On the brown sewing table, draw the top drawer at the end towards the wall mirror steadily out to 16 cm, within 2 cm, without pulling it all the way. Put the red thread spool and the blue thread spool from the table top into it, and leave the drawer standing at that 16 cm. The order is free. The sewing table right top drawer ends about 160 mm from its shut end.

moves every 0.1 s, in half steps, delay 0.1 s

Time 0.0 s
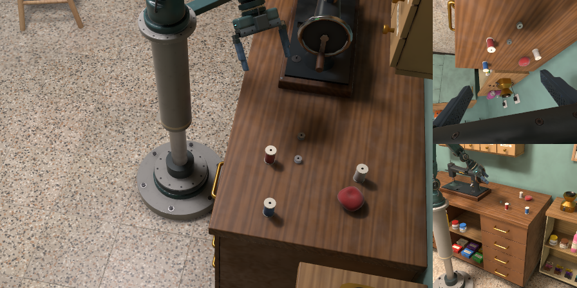C554 R531773508527573437593498538110

hold
R498502498500502498500
R496506496502504494500
R493514489505510490500
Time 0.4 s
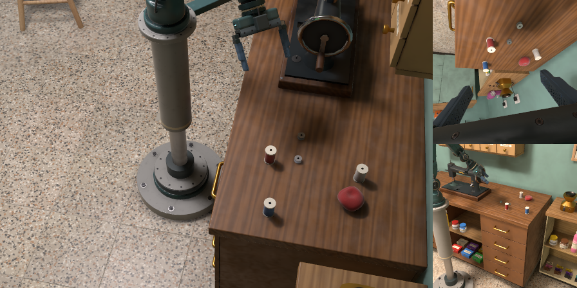C554 R531773508527573437593497537110

R487522481505516484500
R482530475508522479500
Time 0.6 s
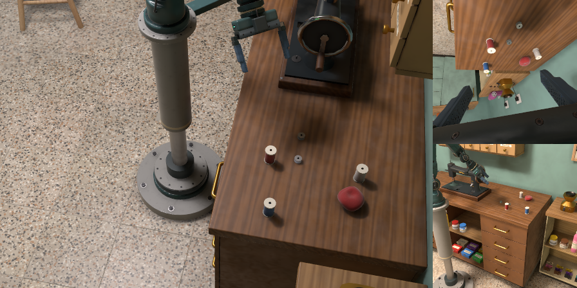C554 R530774507528573437594493533110

R478536470510526473500
R476536468512528473500
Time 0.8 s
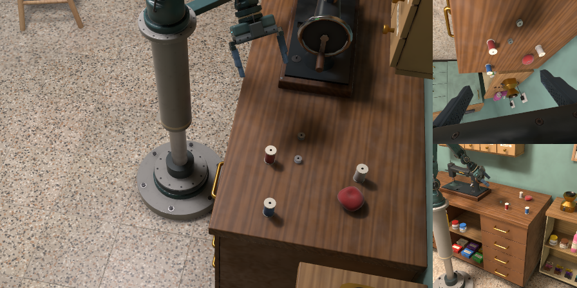C554 R528778504528572437595485526110

R476538468512530473500
R476538470514530473500
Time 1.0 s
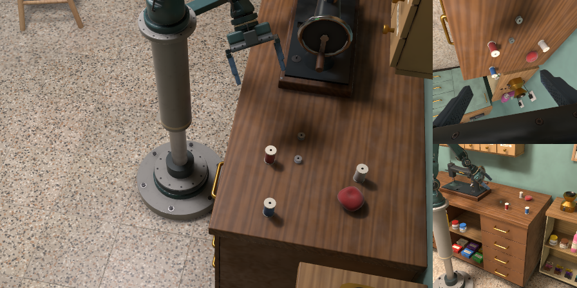C554 R526781501529572437596475516110

R474540470514530473500
R474538470514530473500
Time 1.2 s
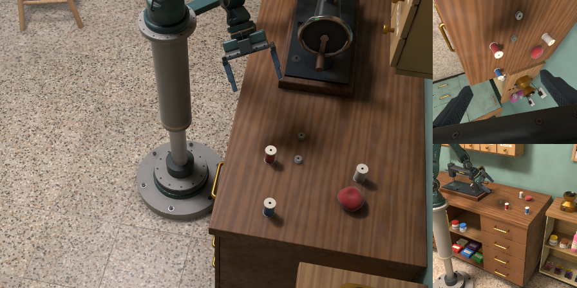C554 R523785498530572438594466505110

R472540472514530473497
R472538474514530473500
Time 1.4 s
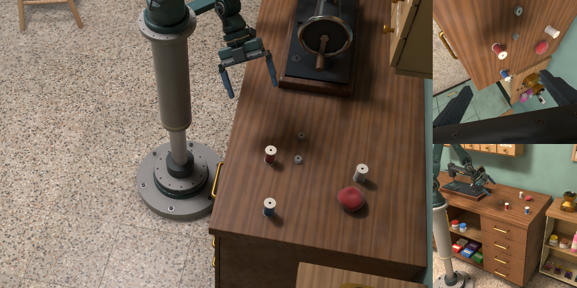C554 R521788496530573438591459496110

R472540474514530475492
R472540476514530475500
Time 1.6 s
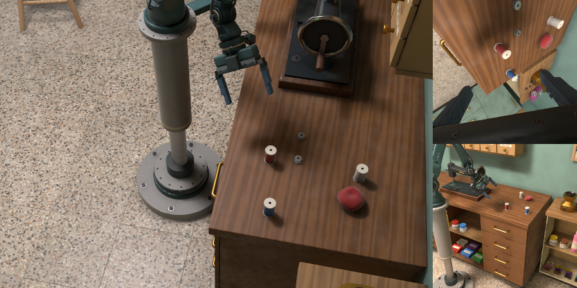C554 R518793492530573439584450482110

R472538478514530475487
R469538480514530473500
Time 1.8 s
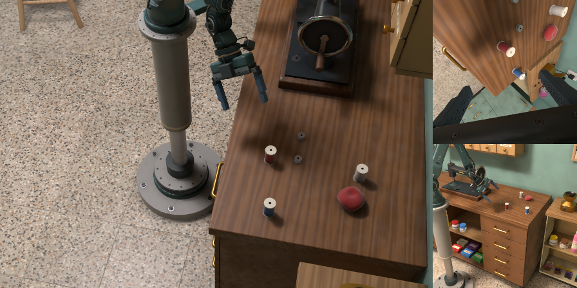C554 R515797490530573439578444471110

R469538480514530473485
R469540482514530475500
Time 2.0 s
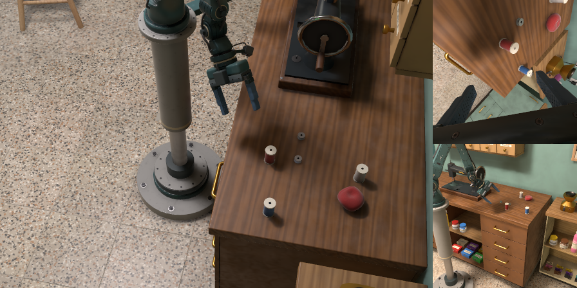C554 R513799488531573439571440463097

R471538484512530475495
R471538486512530475500
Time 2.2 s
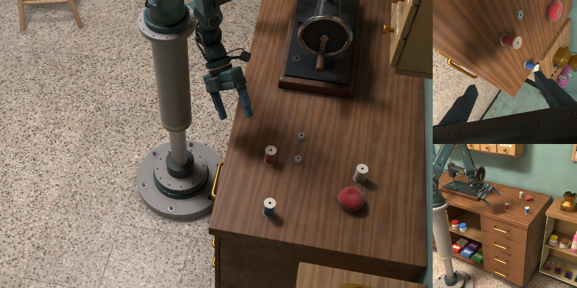C554 R509804486531573440559435451087

R471536488514530473495
R471536490514530473500
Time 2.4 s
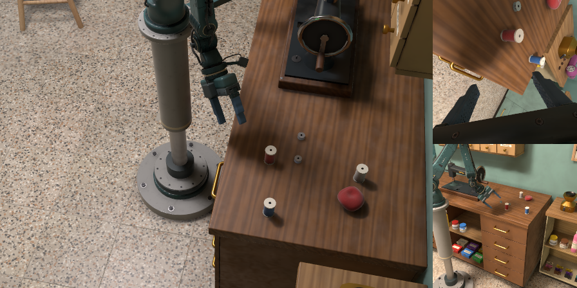C554 R507807485531573439550433445087

R471534492514530475495
R473534492514530475500
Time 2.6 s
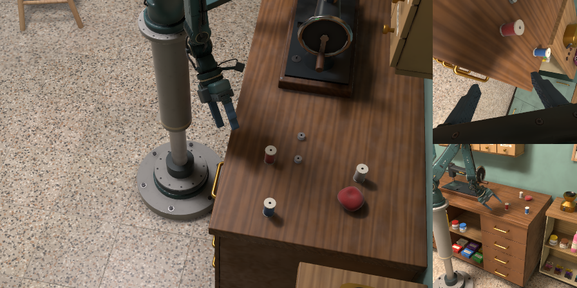C554 R504811484532573440535432436077

R472534494512530475496
R474534494512530475500
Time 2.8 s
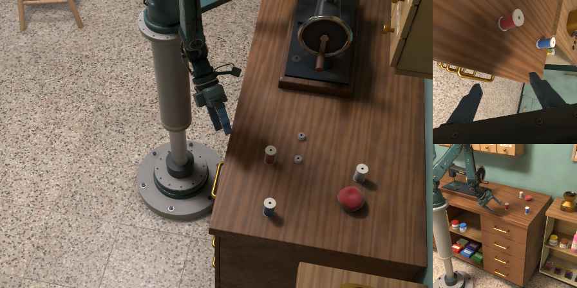C554 R501815483532573440522433430073

R474534496514530473495
R476534496514530473500
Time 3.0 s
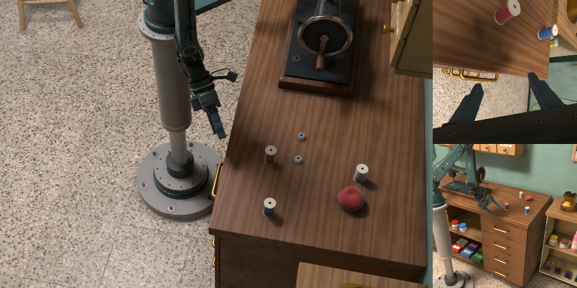C554 R499817483532573439512434426073

R476534498514530473495
R478532498514530475500
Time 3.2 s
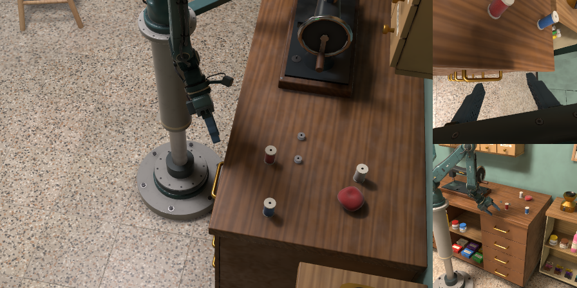C554 R496821482532573440495438422063

R478532498514530475495
R480532500514530475500
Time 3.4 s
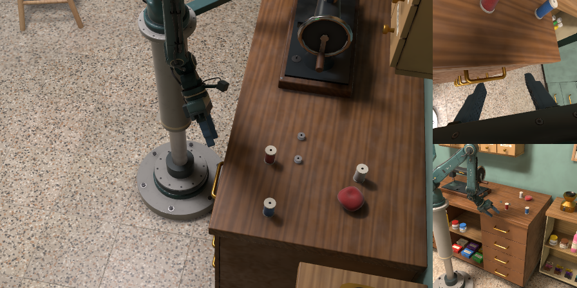C554 R494824482533573440482442420058

R482532501514530473495
R484530501514530473500
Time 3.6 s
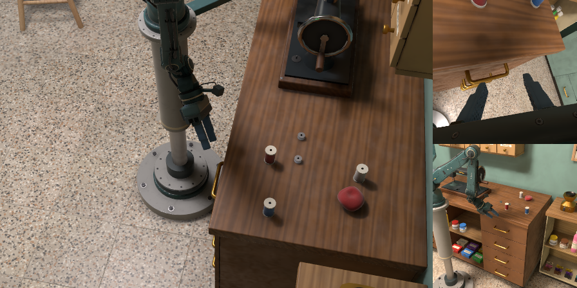C554 R492828482533573440469448420053

R486530501514530473495
R488530501514528473500
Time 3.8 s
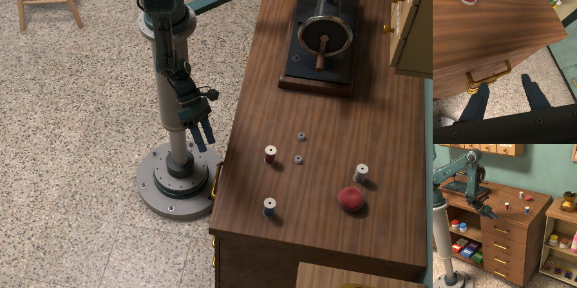C554 R491831482533573440456456422048

R490528501514528473495
R490526501516528473500
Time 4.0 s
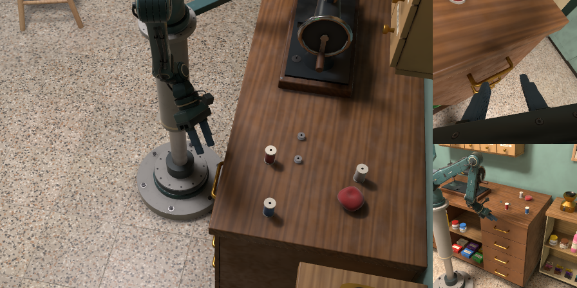C554 R489833482534573440445464425043

R492524501516528473495
R494524502516528473500
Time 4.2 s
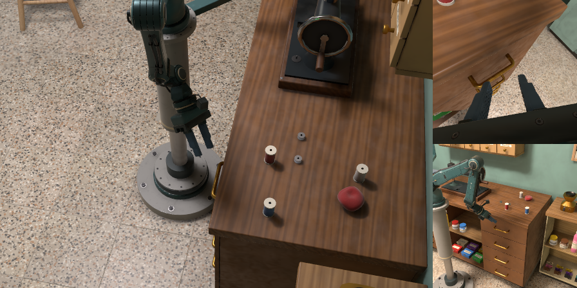C554 R489835482535573441437471428043

R496524502516528473495
R498522502516528473500
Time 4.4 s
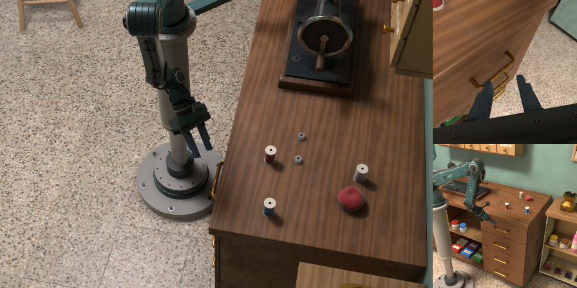C554 R488838483536572441426484434033

R500520502516528473497
R500518500516526473500
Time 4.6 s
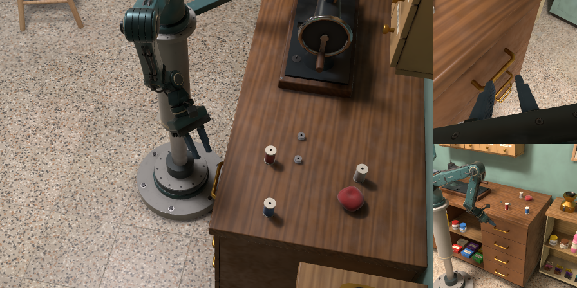C554 R488840483537572442419494441030

R502518500518526473500
R502518500518526473500
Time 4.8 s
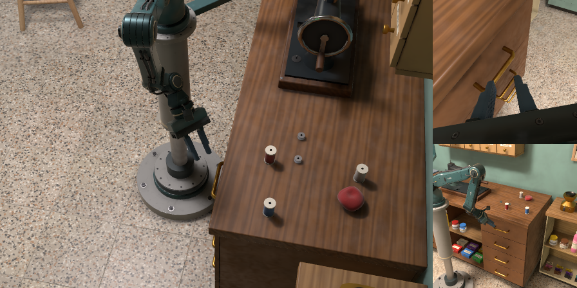C554 R488842483539572442414505448030

R504516500518526473500
R504514498518526473500
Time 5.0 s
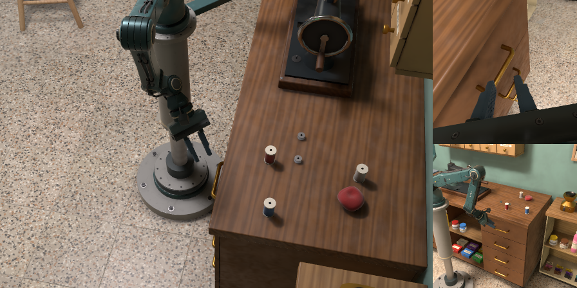C554 R488844483540572443411516457030

R504514498520526473500
R506514498520528473500
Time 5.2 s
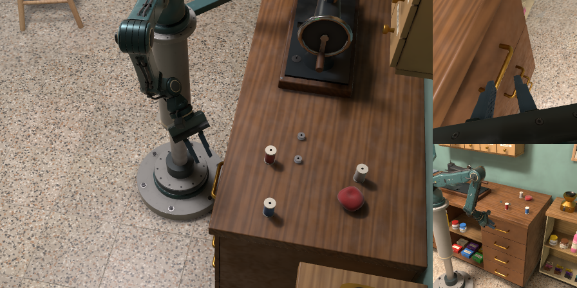C554 R489845483542572444410526467030

R506514498518526473500
R506512496518526473500
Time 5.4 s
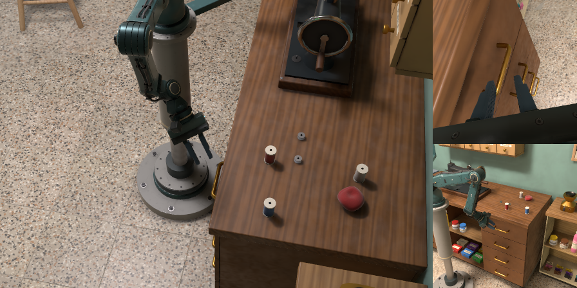C554 R489847482543572445410536477030

R506512496520526473500
R506510496520526473500
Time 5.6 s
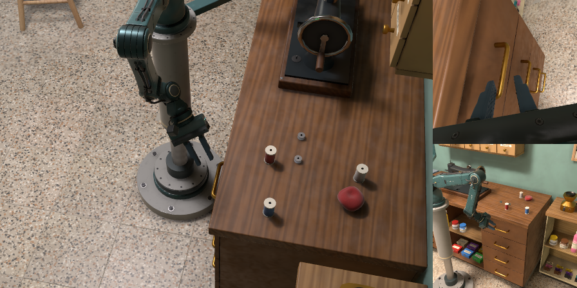C554 R490848482544571446411543485030

R506510496520526473500
R504508496516524477500
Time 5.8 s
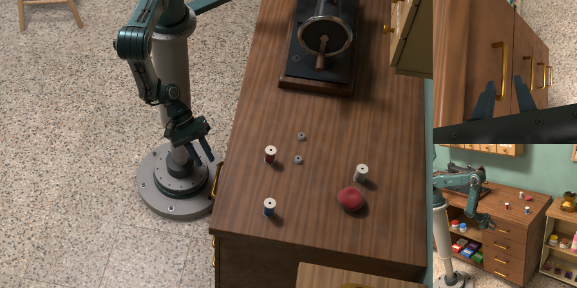C554 R490849482546571447416554499030

R504506494514520481500
R504504496509516487500
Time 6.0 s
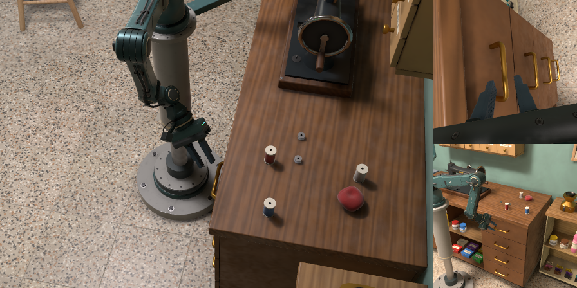C554 R491850481547570447420560508030

R502502498507510490500
R502500500
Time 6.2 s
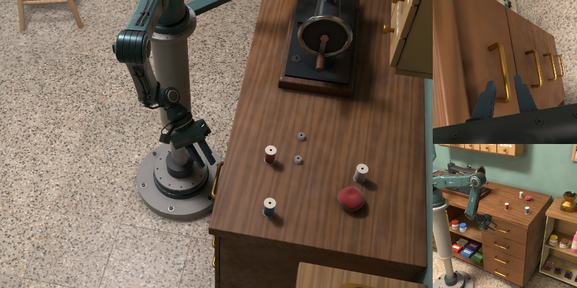C554 R491850481548570447424563514030

hold
R500500500500500500500
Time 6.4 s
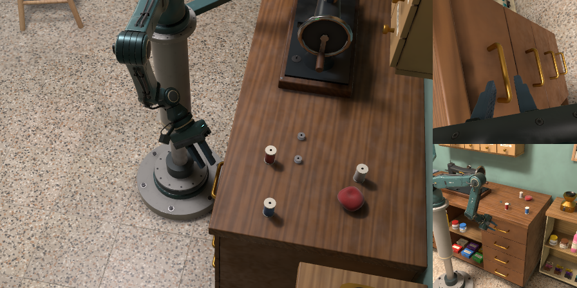C554 R491850481548570447425564516030

R500500500
hold
R502504496
R511516487
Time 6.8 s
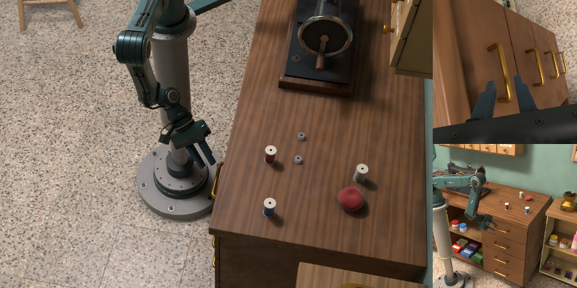C554 R491850481548570447425564516030

R522532476
R528542470
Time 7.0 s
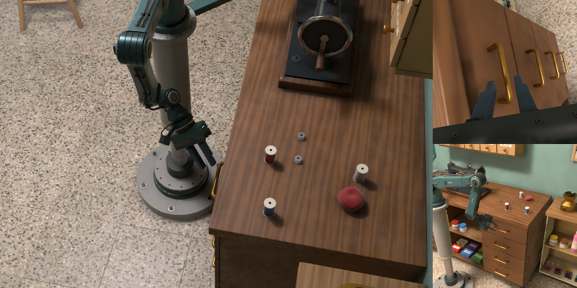C554 R493852479548570447425564516030

R531542468
R524534474
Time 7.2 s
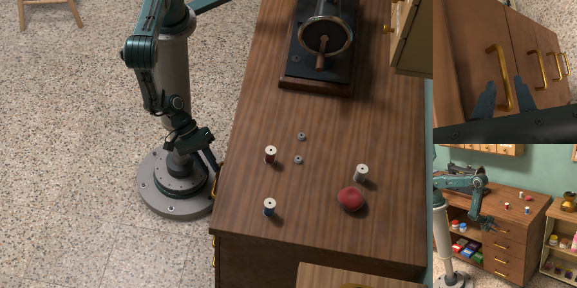C554 R496856476548570447425564516030

R517524481
R509512491
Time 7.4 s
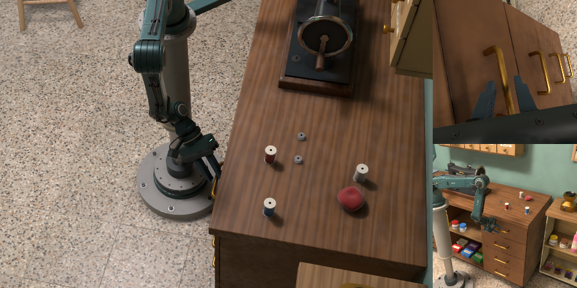C554 R498859474548570447425564516030

hold
hold
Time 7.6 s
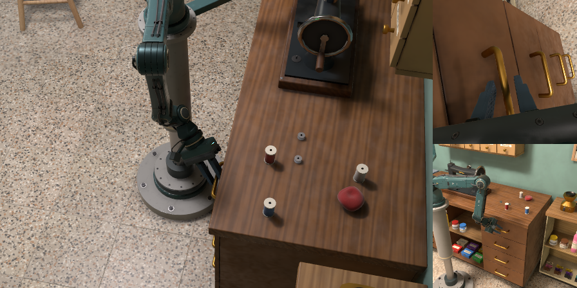C554 R499860473548570447425564516030

R500498500500500500470
hold
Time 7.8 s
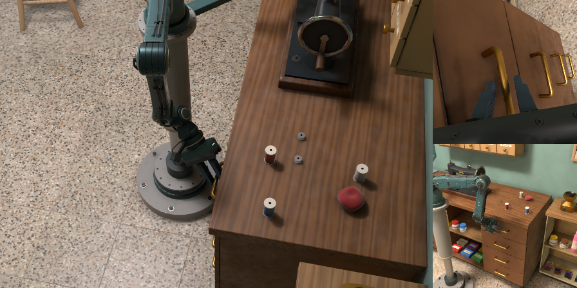C554 R499860473548570447425564516030

R500500500
hold
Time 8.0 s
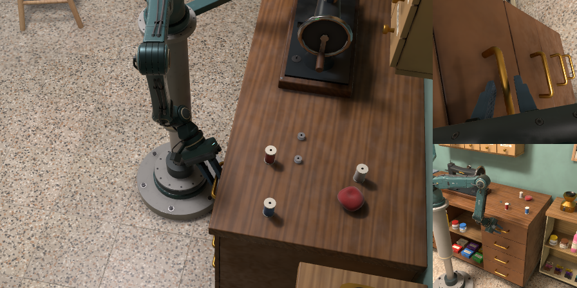C554 R499860473548570447425564516020

hold
hold
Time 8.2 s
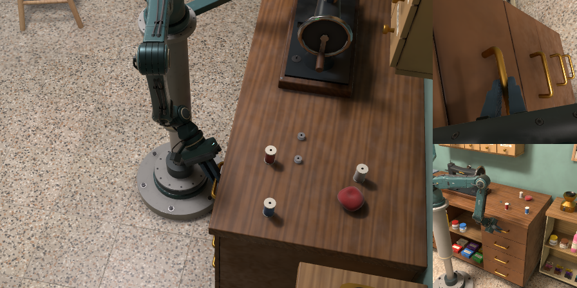C554 R499860473548570447425564515012

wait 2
R490500503
R480500504500502502500
